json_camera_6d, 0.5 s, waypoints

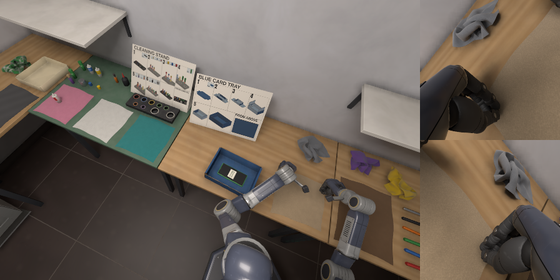R 587 265 1018, -6 51 86, 6 -86 51, 0, tips 14 42 124, 21 51 126, 3 51 125, -13 53 122, -28 55 110. L 399 193 1048, -6 51 86, -69 61 -40, 0, tips 15 -41 125, 21 -53 126, 4 -54 126, -13 -53 122, -28 -54 109. Base. Camera 1004, 5 -50 -86
{"right": {"position": [0.587, 0.265, 1.018], "rotation": [-0.997, -0.080, -0.017, 0.061, -0.859, 0.508], "gripper": 0.000, "thumb": [0.014, 0.042, 0.124], "index": [0.021, 0.051, 0.126], "middle": [0.003, 0.051, 0.125], "ring": [-0.013, 0.053, 0.122], "little": [-0.028, 0.055, 0.110]}, "left": {"position": [0.399, 0.193, 1.048], "rotation": [0.725, 0.613, -0.313, -0.686, 0.606, -0.403], "gripper": 0.000, "thumb": [0.015, -0.041, 0.125], "index": [0.021, -0.053, 0.126], "middle": [0.004, -0.054, 0.126], "ring": [-0.013, -0.053, 0.122], "little": [-0.028, -0.054, 0.109]}, "base": [0.000, 0.000, 0.000]}

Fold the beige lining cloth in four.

{"right": {"position": [0.590, 0.261, 1.025], "rotation": [-0.997, -0.080, -0.015, 0.060, -0.853, 0.518], "gripper": 0.038, "thumb": [0.015, 0.020, 0.125], "index": [0.021, 0.073, 0.125], "middle": [0.004, 0.074, 0.125], "ring": [-0.012, 0.072, 0.121], "little": [-0.028, 0.075, 0.110]}, "left": {"position": [0.401, 0.191, 1.055], "rotation": [0.725, 0.615, -0.312, -0.686, 0.597, -0.417], "gripper": 0.038, "thumb": [0.015, -0.020, 0.124], "index": [0.021, -0.073, 0.126], "middle": [0.004, -0.073, 0.125], "ring": [-0.013, -0.071, 0.122], "little": [-0.029, -0.075, 0.110]}, "base": [0.000, 0.000, 0.000]}
